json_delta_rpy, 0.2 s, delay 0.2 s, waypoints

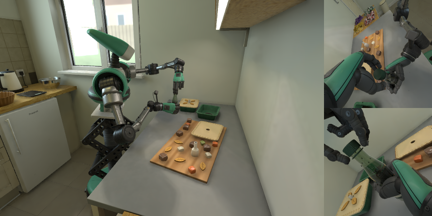R 490 -14 111, 69 70 -18, 72 -70 1, 0, tips 15 42 121, 19 52 123, 4 48 122, -12 47 120, -28 62 109. L 466 -43 220, -1 0 -100, 22 98 0, 38, tips 15 -20 125, 24 -73 125, 6 -73 125, -10 -40 66, -21 -39 59. Base. Camera 255 -1169 540, 9 93 -36, 100 -10 0

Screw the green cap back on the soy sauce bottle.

{"right": {"position": {"x": -0.7, "y": -0.6, "z": 0.7}, "rotation": {"roll": 0.4, "pitch": 0.0, "yaw": 0.0}, "thumb": {"thumb_x": 4.8, "thumb_y": 22.0, "thumb_z": -10.0}, "index": {"index_x": 0.2, "index_y": -11.1, "index_z": -4.7}, "middle": {"middle_x": 0.4, "middle_y": -1.6, "middle_z": -1.6}, "ring": {"ring_x": 0.1, "ring_y": -0.4, "ring_z": -0.2}, "little": {"little_x": 0.7, "little_y": -1.4, "little_z": -0.2}}, "left": {"position": {"x": -0.8, "y": -0.3, "z": 0.9}, "rotation": {"roll": 0.4, "pitch": 0.0, "yaw": 48.8}, "thumb": {"thumb_x": -0.1, "thumb_y": -0.2, "thumb_z": 0.0}, "index": {"index_x": 0.0, "index_y": 0.1, "index_z": 0.0}, "middle": {"middle_x": 0.0, "middle_y": 0.1, "middle_z": 0.0}, "little": {"little_x": -0.3, "little_y": -0.6, "little_z": -0.8}}, "base": {"forward": 0.1, "left": -0.1, "turn_left": 0.0}}
